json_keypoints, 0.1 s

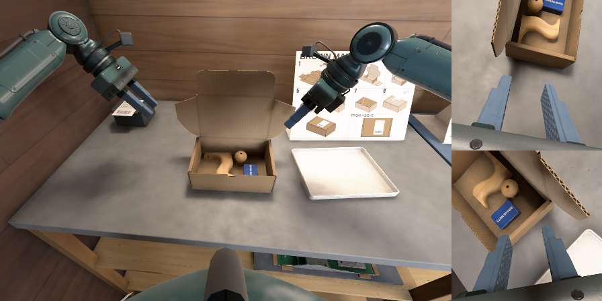R 532 -170 190, 17 43 -88, 83 -55 -11, 34. L 565 198 207, -2 -60 -80, -100 4 0, 34. Base. Head 0 43. Camera 112 0 477, 73 0 -68, 0 -100 0
{"right": {"points": [511.5, -221.9, 296.4, 509.6, -155.0, 193.3, 554.3, -184.6, 187.3]}, "left": {"points": [567.6, 269.6, 302.9, 538.0, 199.0, 206.5, 592.0, 196.9, 206.7]}, "base": [0.0, 0.0, 0.000], "head": [0.000, 0.752]}

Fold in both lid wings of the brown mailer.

{"right": {"points": [530.3, -266.1, 300.1, 515.4, -194.5, 201.2, 567.5, -208.5, 198.0]}, "left": {"points": [585.8, 259.0, 302.1, 554.8, 188.5, 206.2, 608.8, 186.3, 205.6]}}
